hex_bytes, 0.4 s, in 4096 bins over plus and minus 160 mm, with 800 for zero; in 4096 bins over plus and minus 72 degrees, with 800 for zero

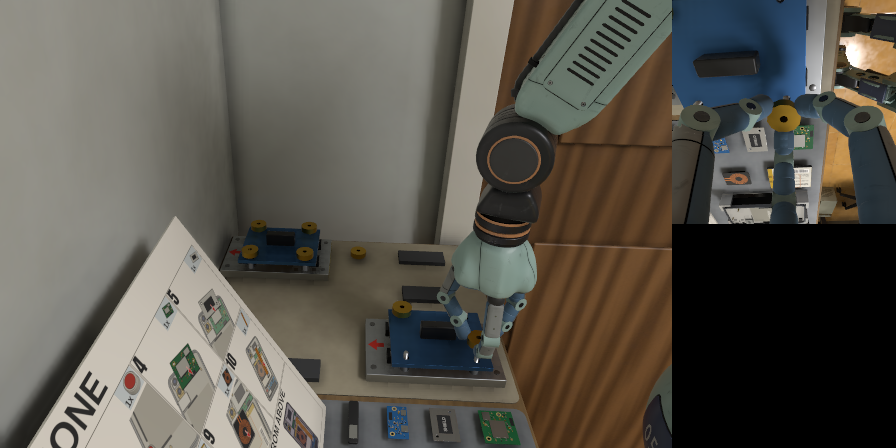R 188 446 496, 0 100 0, 81 0 -59, 22, tips 0 -19 146, 16 9 146, -17 10 146. Base. Camera 519, 1 50 86, 100 -2 0

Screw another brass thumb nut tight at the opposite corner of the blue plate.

7F781C87A7F780C7CAF28800800800800800800800800800800800800
